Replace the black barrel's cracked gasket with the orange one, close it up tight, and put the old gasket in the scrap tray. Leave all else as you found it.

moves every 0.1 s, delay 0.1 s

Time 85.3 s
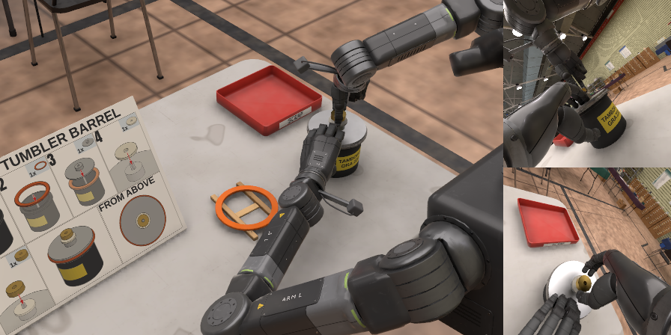C542 R549730558499600501536500593038t515520624i524573625m507573625r490543556l478542550e614663552 L545745541525560576480580443060t515491625i522416625m505415625r487415622l473413609e495740421

R501502499499560499500t500500501i500495500m500496500r500497510l501497509e458499477
R500499500499560499500t500499500 Li499509500
R500500500499539499500i500495500m500496501
R500501501499496500500t500503499i500499499m499500500e500498500
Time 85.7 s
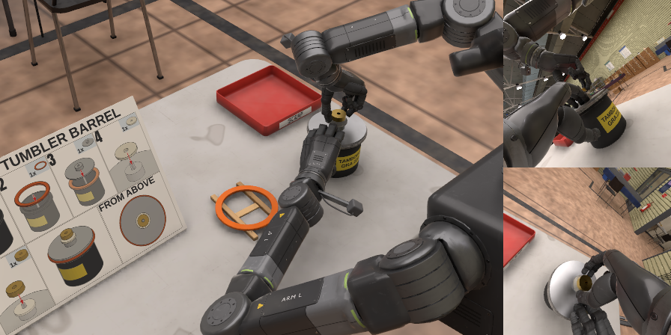C542 R549730558500600500590500544034t515520624i524568626m507569625r490540565l479539559e601665546 L545745541525560576480580443060t515491625i521416625m505415625r487415622l473413609e495740421

R501500501500458500500t500508499i499498499m500499499r500501500l500501500e519484505
R502499501500442500500t500504500i500499500m500499500r500500501
R501500501500440500500t499499500i500502500m500501500e539486514 Lm500528493
R501500501499439500500t499504499i500499500m500499500r500500499
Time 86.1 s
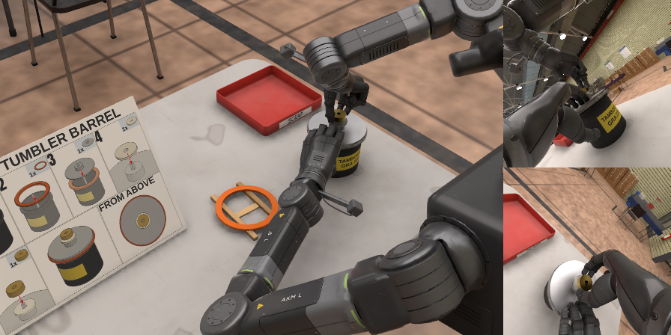C542 R548730558500600500543500590031t517522624i524567625m506569625r490540566l479540559e611659549 L545745540525560576480580443060t515491625i521415626m504415625r487415622l473413609e495740421

R502500501499439500500t499511498i499497499m500496499r500500497l500500498e548494516 Li499510499
R501500501500439501500t500515497i499494499m500494498
R501499502500440501500r500500497l501500497
R501500502500440501500t499514497i500494499m500495499r500500497e557513515
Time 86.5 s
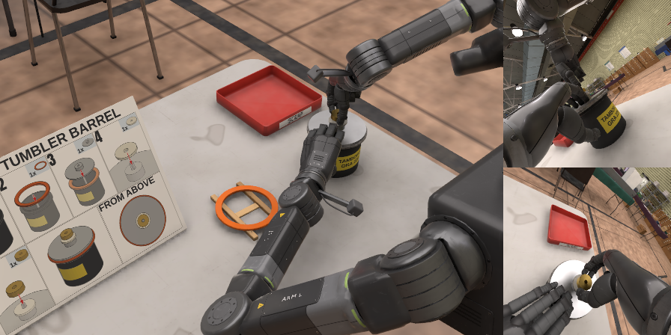C542 R548730558501600500463501593027t517524624i523567625m506567624r490540563l479540557e631659556 L546745540525560576479580443060t515491625i520416625m504415625r487415622l473413609e495740421

R501500503500442501500r500500497l501501498
R501500503500448501500r500500497l500500498 L499520501i500509500
R501500503500454501500t498512497m499494498r500500497l500500498
R501500503500458501500i499493498l500500498e519514504 Li501509500
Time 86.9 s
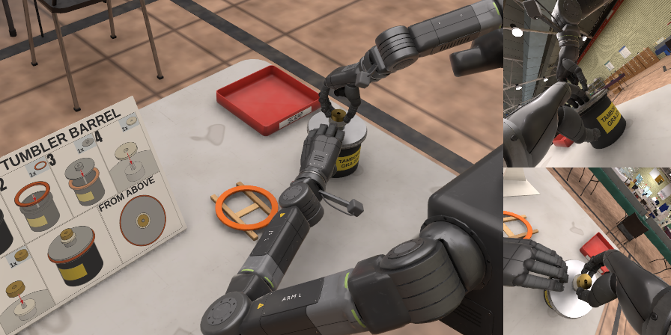C542 R549730558501600500410500544027t518525624i524567625m507567625r490540560l479540554e647666559 L546745540525560576479580443060t515491625i520416625m503415625r487415622l473413609e495740421

R500500503499459500500r500501498l500501498
R500500504499461500500e506531508
R500500504499478501500t499506499i499496499m500497499e504528507
R501500504500507501500t500501500i500501500m501500500r500499501l500499501e504509502 Li500510500
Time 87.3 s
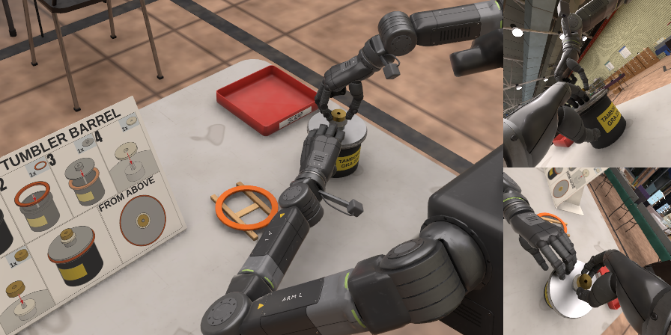C542 R548730558500600500400500497027t518525624i524567625m506567625r491541558l479541552e650675562 L546745541525560576479580443060t515491625i521416625m504415625r487415622l473413609e495740421

R501500503500531500500t500499500i500501500m500501500e500487497
R500500502500542500500t500498500i500501500m500502500e494485498
R500500501499545500500t500498500i500501500m500502500
R499500501500547500500t500497500i500502500m500503500
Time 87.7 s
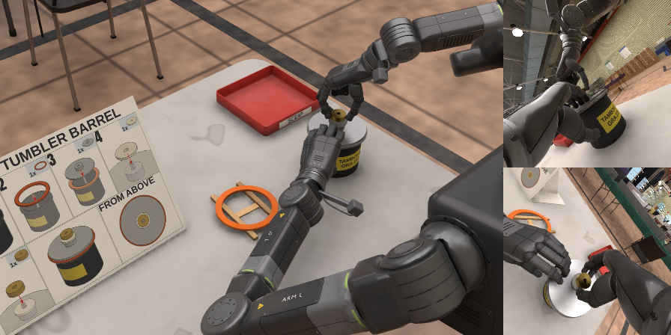C542 R549730558500600500411500545031t518523624i525570625m506569625r491540559l478540553e648670561 L546745540525560576479580444060t515491625i521416625m504415625r487415622l473413609e495740421

R499500501500552500500
R499500500500557500500i500502500m500502500e454484492
R499500500500560499500t499499500i499502500m500502500r500500502l500500503
R499500501500561499500t498500500e443489485
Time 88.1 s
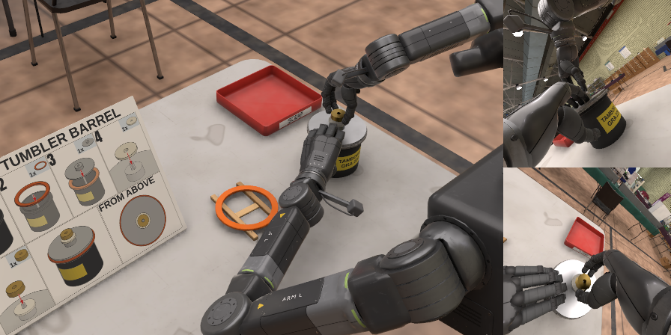C542 R549730558499600500466500594037t517521624i524572625m506572625r491540559l478540554e632665558 L546745540525560576480580443060t515491625i521416625m504415625r487415622l473413609e495740421

R499501500500561499500 L500520502
R500501500500561499500r500500502l500500502e448502483
R500501500499561499500e451496478 Le500496503
R500501500499560499500t500503500i500497500m500498500r499501505l501499503e456495477
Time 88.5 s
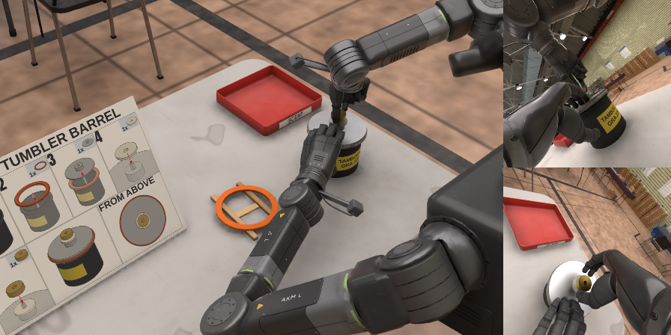C542 R549730558500600500547500588038t515520624i524573625m506573625r491540562l478540557e612664551 L546745541525560576480580444060t515491625i521416625m504415625r487415622l473413609e495740421

R500500500500560499500t499500500i500495500m500495500
R500501500499553499500i500495500e470506484
R500501501499514500500t500501500i500500499m500501500r500500501
R500499502500471501500t501507499i500499499m500499499r500500499e511481499
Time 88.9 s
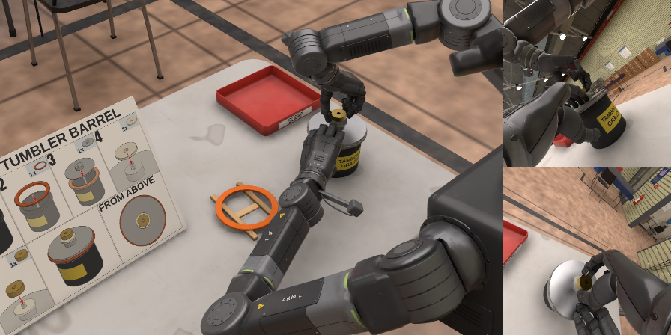C542 R548730558500600500589500545033t515521624i524568625m506569625r490540566l479539559e601664545 L546745541525560576480580444060t515491625i521416625m504415625r487415622l473413609e495740421

R502499501500445500500t501512498i500496499m500497499r500500497l500500498
R502500501500440500500t501515497i499494499m500494498l501500497
R501501501500439500500r500500497
R501500502500439500500i499496500m500495499r500500497l501501497
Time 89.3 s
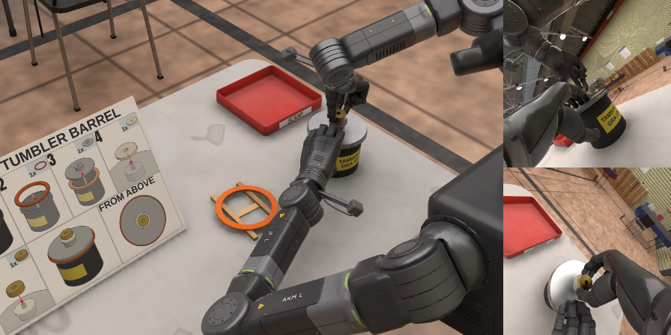C542 R548730558500600500532500595027t518525624i523566624m506567624r490540563l479539557e614657549 L546745541525560576480580444060t515491625i521416625m504415625r487415622l473413609e495740421

R502500502500439500500t498513497
R502500502499440500500r500500497l500500498e555507518
R502501502499439500500i500496499r500501497l500500498
R502501503500440501500t497513497l500500498e552517513
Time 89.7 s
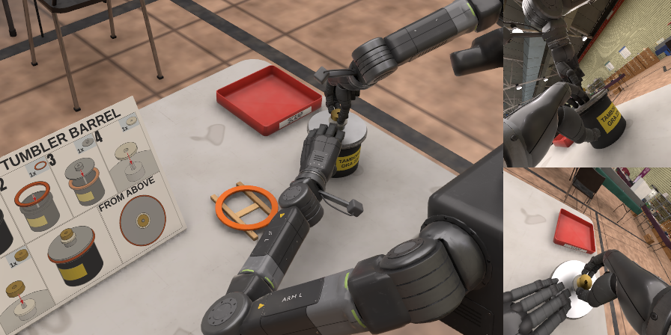C542 R548730558501600499451501587027t518525624i523566625m506567625r490540560l479539554e634660556 L546745541525560576480580444060t515491625i521416625m504415625r487415622l473413609e495740421

R502501503500446501500r500501497l500501498
R502500503500452501500
R501501504500457501500
R501501504500458501500t496511497r500501499l500501499
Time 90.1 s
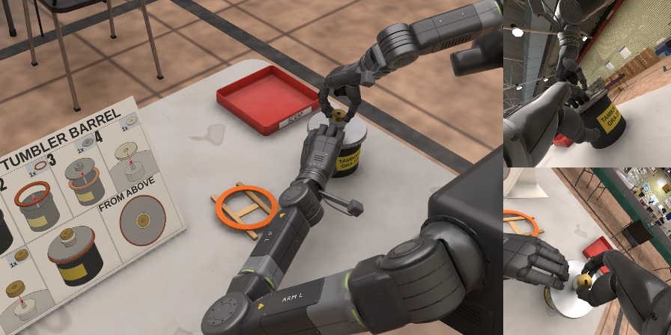C542 R548730557501600500407500536026t518526624i524567625m507568625r490541557l478540552e648666559 L546745541525560576480580444060t515491625i521416625m504415625r487415622l473413609e495740421

R500500505500460500500
R500500505499464500500e502532508
R500500505499478501500r499501499 Lm502528494
R500501505499490501500
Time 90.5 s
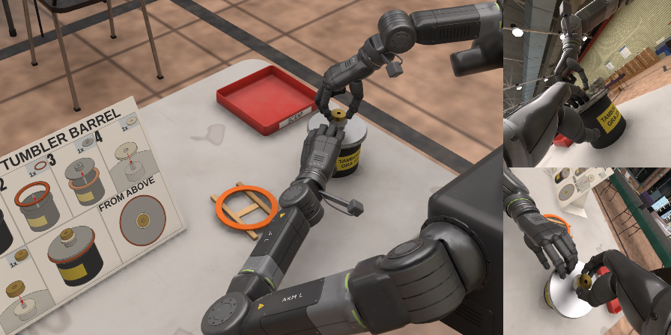C542 R549730557500600500400500491026t518526624i524567625m507568625r490542556l478541551e650676562 L546745541525560576480580444060t515491625i521416625m504415625r487415622l473413609e495740421

R500500504
hold
R500500501500500500500
hold
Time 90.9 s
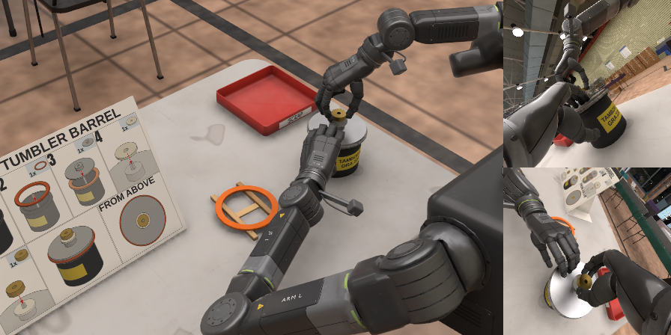C542 R549730557500600500401500488026t518526624i524567625m507568625r489543556l478541551e650677562 L545745541525560576480580443060t515491625i522416625m505415625r487415622l473413609e495740421

hold
Lm500528493
hold
R500500501
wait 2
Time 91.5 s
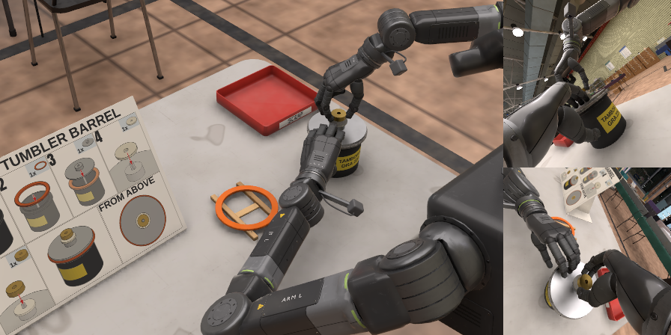C542 R549730557500600500401500488027t516526624i524567625m506568625r489543556l478541551e650677562 L546745541525560576480580443060t515491625i521416625m504415625r487415622l473413609e495740421

hold
R500500503500516500500t498507498i500497499m500496498
R500501504500531500500t500502500i500499500m500499500
R500501505500539500500t500499500i500501500m500501500
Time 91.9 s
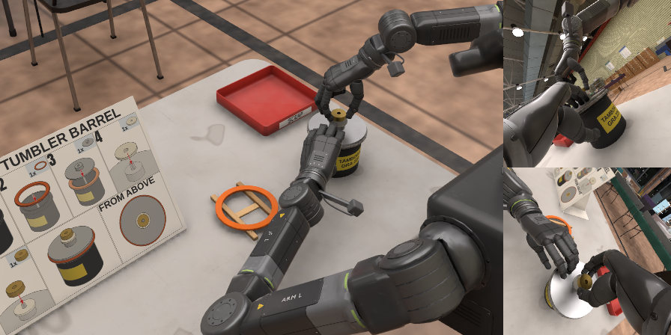C542 R549730557500600500400500508028t516525624i524567625m507569625r489543556l478541551e650674561 L546745541525560576480580443060t515491625i521416625m504415625r487415622l473413609e495740421

R500501505500542499500t500499500i499502500m500501500
R500501503500544499500t500498500i499502500m500502500
R499500500500548500500t500498500i500502500m500503500
R499500500500554500500t501497500i500502500m500503500 Li499510499
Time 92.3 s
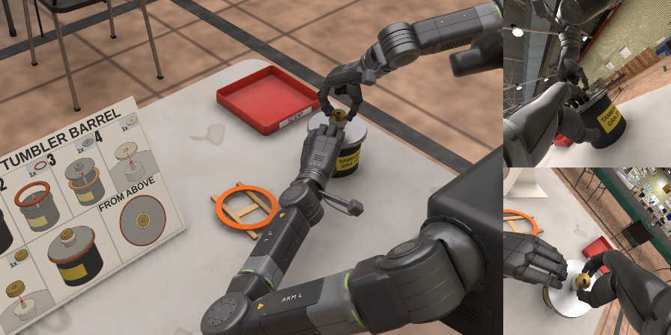C542 R549730558500600500422501563033t516523624i524570625m507571625r489543556l478541551e645668560 L546745541525560576480580443060t515491625i521416625m504415625r487415622l473413609e495740421

R499500500500559500500t501498500e451485491
R499501500500561499500
R499501500500561499500e443492485
R500501500500560499500t500501500 Li500509500
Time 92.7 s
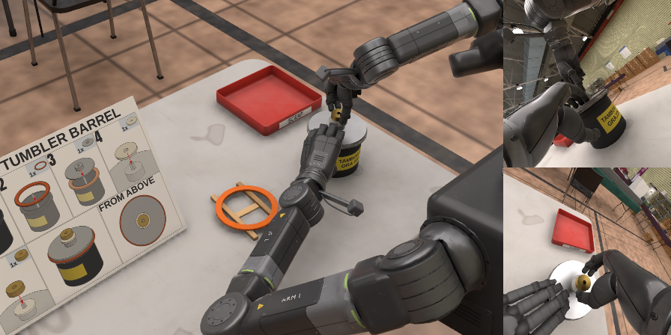C542 R549730558499600500492500600037t516520624i524571625m507573625r489543556l478541551e625664556 L546745541525560576480580444060t515491625i521416625m504415625r487415622l473413609e495740421

R500501500500561499500e448500482
R501502499499561499500e452496477 Le498496502
R500501499499561499500t499501500i500496500m500496500r501498510l501498508e457497478
R500500500499561499500t499500500i500495500m500495500
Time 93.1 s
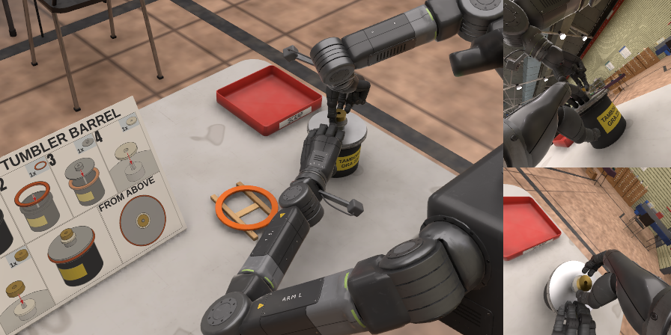C542 R549730558499600500569500573036t516520624i524571625m507572625r490542558l478541553e607663548 L546745541525560576480580444060t515491625i521416625m504415625r487415622l473413609e495740421

R500500500499543499500i500496500e475503486
R500501501499500500500t500503500i500499500m499500500e498487492
R501499501500461500500t500509499i500498499m499498499r500500499l500500499
R502500501500442500500t501514498i499496499m500495499r500500497l500500497
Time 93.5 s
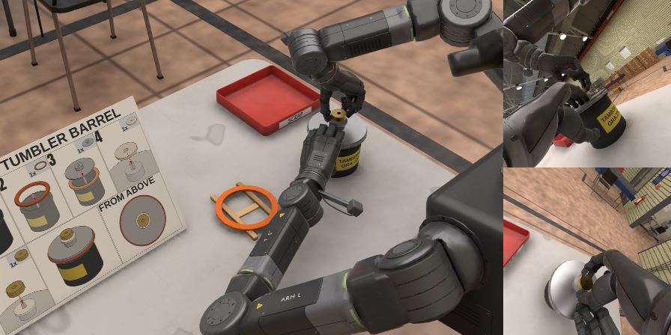C542 R548730558500600500578500563030t516523624i524567625m506569625r490541566l479539559e603660545 L546745541525560576480580444060t515491625i521416625m504415625r487415622l473413609e495740421

R501500501500439500500t500515497i499494499m500494498
R501500501500439500500r500500497l501501497
R501500501500440500500t498515496i500494498m500495498r499500497
R502500502500439500500l501501498
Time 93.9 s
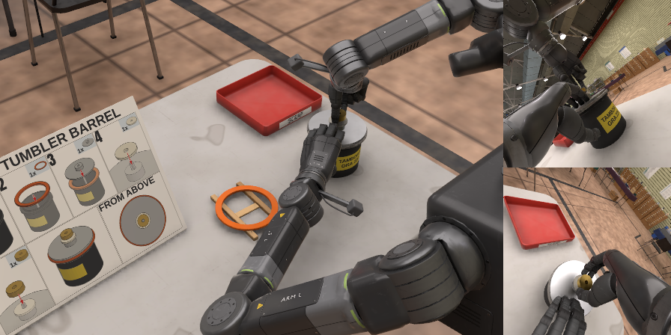C542 R548730558500600500506500600027t517524624i523566625m506567624r490540562l479540555e620657552 L546745541525560576480580444060t515491625i521416625m504415625r487415622l473413609e495740421

R502500502500439500500r500500497l500500498e557508518 Li500510501
R502500502500440500500l500500498
R502500503500442501500e552516512
R502500504499448501500t497513497r500501498l500501498 Li500510500
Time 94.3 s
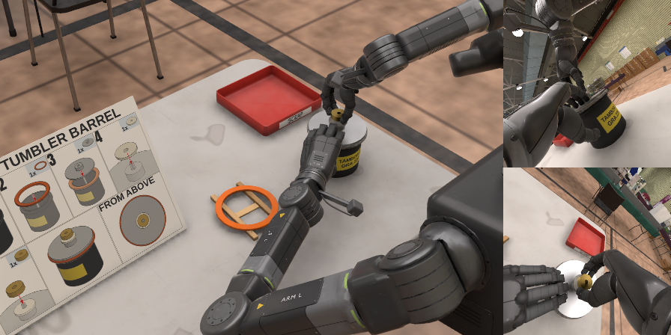C542 R548730557501600500431501572026t518525624i524566625m506567624r490540559l479540553e640661558 L546745541525560576480580443060t515491625i521415626m504415625r487415622l473413609e495740421

R501500504499453501500
R501500504500457501500 Li500510499
R501499504500459501500r499501499l500501499
R500500504500460501500e507527507
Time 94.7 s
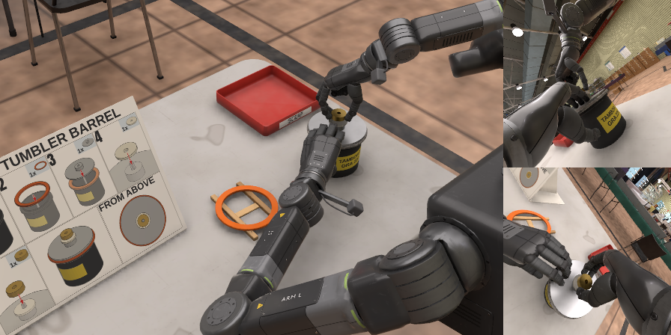C542 R549730557501600500402501519027t518525624i524567625m506568625r490541557l478541551e649669560 L546745541525560576480580443060t515491625i521416626m504415625r487415622l473413609e495740421

R500500504500475501500t498507498i499496499m500496499r500500499e504527507
R500500504499504501500t500501500i500499500m500499500r501499500l500499500e503509502
R500500504499529500500t500499500i500501500m500501500
R501499503500541500500t500498500i500501500m500502500r500500501 Lm501528494
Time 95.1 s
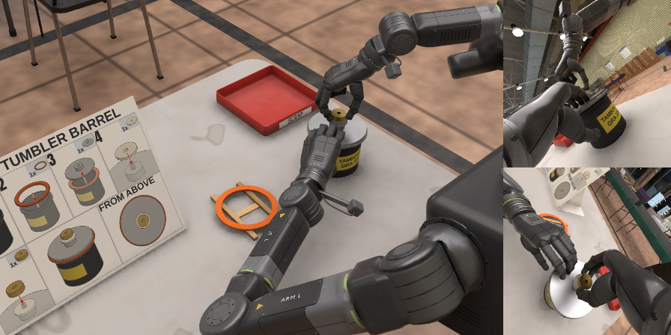C542 R549730558500600500401500515029t518524624i525568625m507568625r491541557l478541551e650673561 L546745541525560576480580443060t515491625i521416625m504415625r487415622l473413609e494740421

R501501502500545500500t500498500i500502500m500502500e487486497
R500500501500547500500t500497500i500502500m500503500
R499500501500551500500i499502500
R499500501500557500500m500502500r500500501l501500501e453485492
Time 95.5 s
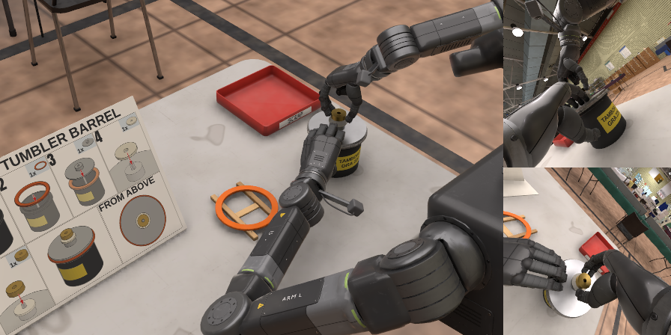C542 R549730558500600499430500571035t518521624i525571625m506571625r490541557l478541551e642667560 L546745541525560576480580443060t515491625i521416625m504415625r487415622l473413609e495740421

R498500500500560499500t498499500i499502500r500499504l500500501
R499500500500561499500m500501500l501499505e443488485
R500501500500561499500t498500500
R500500501500562499500m500501500r500500502l500499503
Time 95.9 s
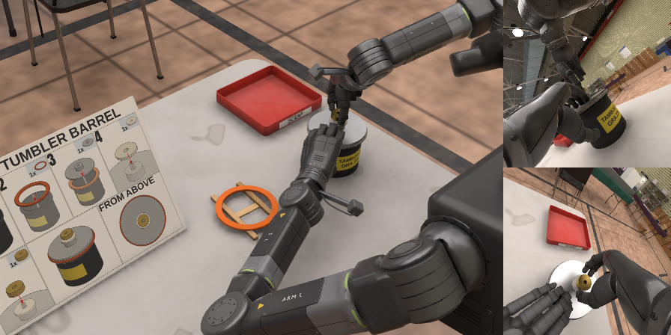C542 R549730558499600500505500600037t516520624i524572625m507572625r491540561l479540555e622663555 L546745541525560576480580444060t515491625i521416625m504415625r487415622l473413609e494740421

R500500500499560499500r500500502l500500502e452496478
R500501499499560499500t500503500i500499500m500499500r500500504l500499504e456492475
R500500500500561499500t500505500i500496500m500496500
R500500500500555499500t500505500e470509485
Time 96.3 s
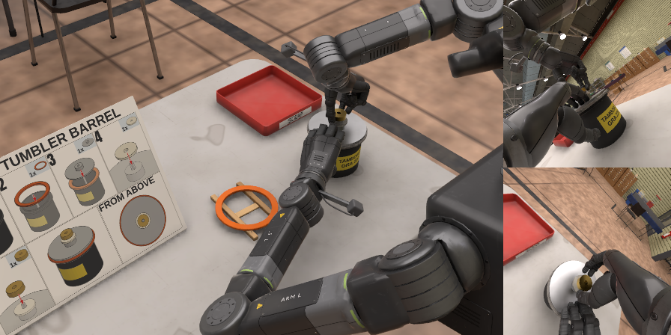C542 R549730558500600500577500564034t515522624i524571625m507571625r491540565l479539559e604663547 L546745541525560576480580443060t515491625i521416625m504415625r487415622l473413609e495740421

R501501501499519500500t500505500i500496500m500496500e488496490
R500500502500475500500t500503499i500501500m500501500
R502499501500447500500t501507498i500499499m500499499r500500499l500501498
R502500501499440500500t500512497i499497499m500496498r500500497l501500497 Li499510499
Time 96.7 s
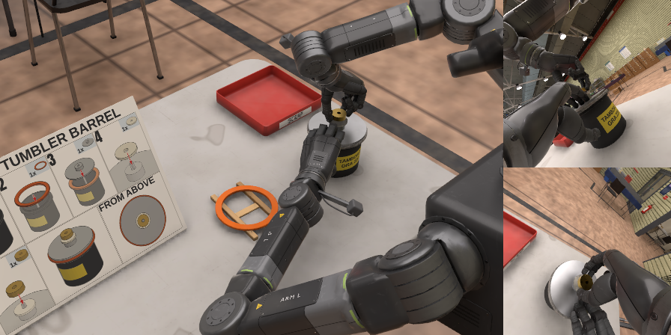C542 R548730558500600500570500572030t516524624i524569625m506570625r491540565l479539559e605659546 L546745541525560576480580444060t515491625i521415625m504415625r487415622l473413609e495740421

R501500501499438500500t500514497i499495499m500495499l501500497
R501500502500439500500t499514497m500495499r500500497l501501497
R502499502500439501500i500496500r499500497l501500497e552499518
R502499502500439501500l500500498
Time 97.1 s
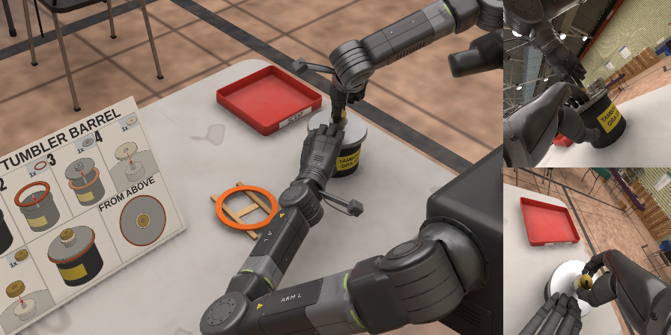C542 R548730558500600500493500600027t518525624i523567625m507567624r490540562l479540555e623657553 L546745541525560576480580443060t515491625i521416625m504415625r487415622l473413609e495740421

R502500502500439501500r500500497l500500498 Lm500528493
R501500503500440500500l500500498e553517514 Li500510500
R501500503500445500500t497513497i499496499r500501497l500501498
R501500504500452501500l500501498
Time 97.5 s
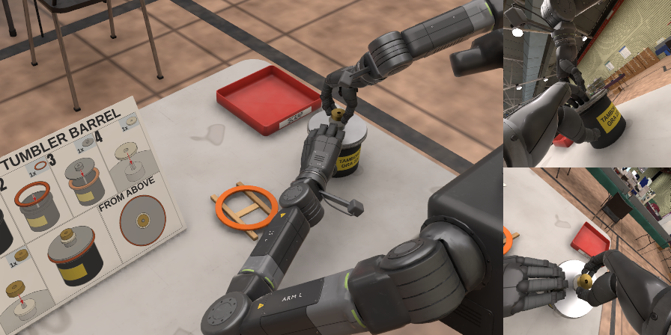C542 R549730557501600500423501564026t519526624i524567625m507568624r490540558l479540553e642663558 L546745541525560576479580444060t515491625i520415625m503415625r487415622l473413609e495740421

R501499504500456501500e524515505
R501500504499458501500r500501499l500501499
R500500504500460501500e510526506
R499500504499463501500e506535509 Lm502528493
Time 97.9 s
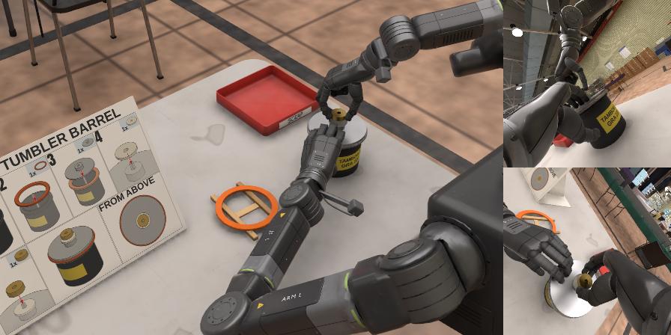C542 R549730557501600500401501511026t519527624i523568625m507568625r490541557l478541551e650670560 L546745541525560576479580444060t515491625i520416625m503415625r487415622l473413609e495740421

R500499504499476501500t496511497r499501499e501526506
R500499504499489501500e501514503
Re501504501 Li500510500
R499500504
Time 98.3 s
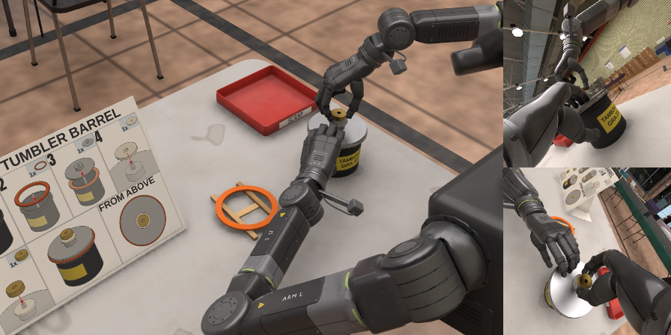C542 R549730557500600499401500489027t518527624i523568625m507569625r490542556l478541551e650677562 L546745541525560576480580443060t515491625i521416625m504415625r487415622l473413609e495740421

hold
hold
R500500501500500500500
hold
hold
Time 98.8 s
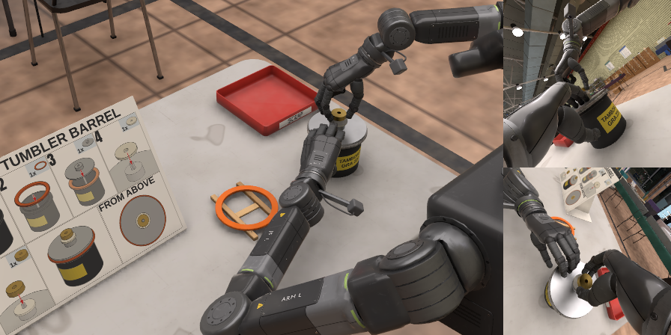C542 R549730557500600499401500489027t517527624i523568625m507569625r490542556l478541551e650677562 L546745541525560576480580443060t515491625i521416625m504415625r487415622l473413609e494740421

hold
R500500501
Lm500527494
hold
hold
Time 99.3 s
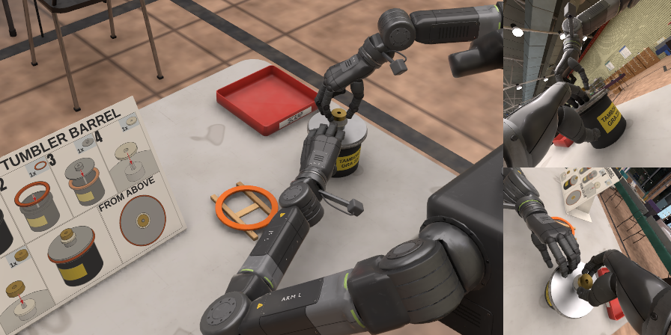C542 R549730557500600499401500489027t517527624i523568625m507569625r490542556l478541551e650677562 L546745541525560576480580443060t515491625i521416625m504415625r487415622l473413609e494740421

L499520501
R499500502500508500500t499506499i500497499m500497499
R499500503500523500500t500501500i500499500m500499500
R499500504501534500500t500499500i500501500m500501500
